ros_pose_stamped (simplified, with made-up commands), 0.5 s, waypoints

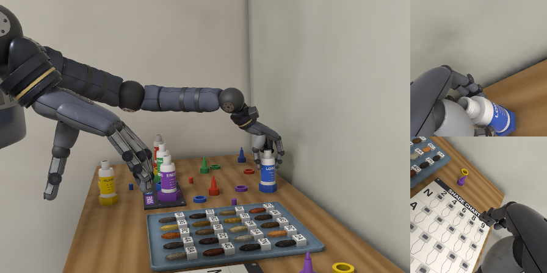R 406 -315 237, 0 0 -100, 96 30 0, 96, tips 15 -12 123, 21 106 124, 4 106 125, -13 107 122, -28 104 102. L 699 383 80, 0 0 -100, -93 -38 0, 35, tips 15 -19 124, 24 -69 126, 6 -69 126, -10 -40 65, -21 -39 59. Base. Camera 573 -849 395, -5 98 -18, 100 4 -5
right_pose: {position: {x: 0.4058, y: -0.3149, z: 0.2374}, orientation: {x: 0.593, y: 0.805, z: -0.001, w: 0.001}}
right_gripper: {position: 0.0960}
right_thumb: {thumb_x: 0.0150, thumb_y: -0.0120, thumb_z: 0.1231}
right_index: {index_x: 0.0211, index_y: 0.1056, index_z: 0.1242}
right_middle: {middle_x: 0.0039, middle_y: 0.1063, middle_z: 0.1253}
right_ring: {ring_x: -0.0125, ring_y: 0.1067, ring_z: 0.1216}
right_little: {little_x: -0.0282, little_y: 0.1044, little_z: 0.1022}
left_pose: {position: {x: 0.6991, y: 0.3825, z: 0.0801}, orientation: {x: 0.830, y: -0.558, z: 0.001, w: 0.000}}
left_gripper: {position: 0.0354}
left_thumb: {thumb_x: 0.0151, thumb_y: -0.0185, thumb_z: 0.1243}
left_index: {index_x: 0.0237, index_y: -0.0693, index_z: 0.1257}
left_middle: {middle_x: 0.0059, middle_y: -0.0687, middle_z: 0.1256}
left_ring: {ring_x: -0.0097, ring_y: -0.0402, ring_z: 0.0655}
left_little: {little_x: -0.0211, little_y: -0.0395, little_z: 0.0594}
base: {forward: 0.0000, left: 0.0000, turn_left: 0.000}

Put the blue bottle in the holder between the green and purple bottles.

right_pose: {position: {x: 0.4058, y: -0.3147, z: 0.2375}, orientation: {x: 0.593, y: 0.805, z: -0.001, w: 0.001}}
left_pose: {position: {x: 0.6830, y: 0.3842, z: 0.1242}, orientation: {x: 0.828, y: -0.561, z: 0.000, w: 0.001}}
left_gripper: {position: 0.0193}
left_thumb: {thumb_x: 0.0171, thumb_y: -0.0435, thumb_z: 0.1183}
left_index: {index_x: 0.0226, index_y: -0.0583, index_z: 0.1224}
left_middle: {middle_x: 0.0060, middle_y: -0.0558, middle_z: 0.1206}
left_ring: {ring_x: -0.0096, ring_y: -0.0401, ring_z: 0.0595}
left_little: {little_x: -0.0207, little_y: -0.0395, little_z: 0.0548}
